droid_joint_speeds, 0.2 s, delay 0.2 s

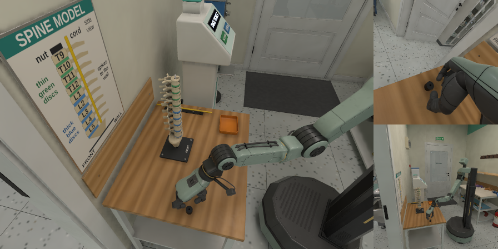R joints -52 38 63 2 -64 -3, 518 602 34, 0 0 -100, 57 82 0, 19, tips 22 30 129, 23 84 130, 8 52 90, -14 48 80. Torso joints 538. Base. Camera 312 887 825, 43 -56 -71, -80 -60 -1

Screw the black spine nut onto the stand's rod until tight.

[-0.01, 0.02, -0.20, -0.01, 0.18, 0.05, 0.86, 0.001, 0.020, -0.003, 0.000, -0.015, 0.003, 0.000, 0.000, 0.000, 0.000, 0.000, 0.000, 0.000, 0.000, 0.000, 0.00]
